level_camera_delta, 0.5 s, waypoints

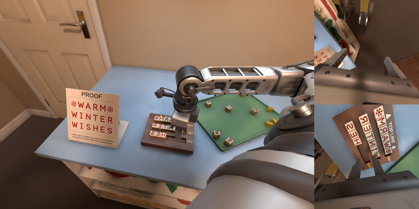R 79 404 297, 0 100 0, 34 0 94, 32. L -298 197 -5, 0 100 0, -79 0 -61, 110. Base. Head -37 43. Camera 474, 0 68 73, 100 0 0

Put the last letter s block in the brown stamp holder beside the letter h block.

R686508485500562501500 L500500500 B500500500
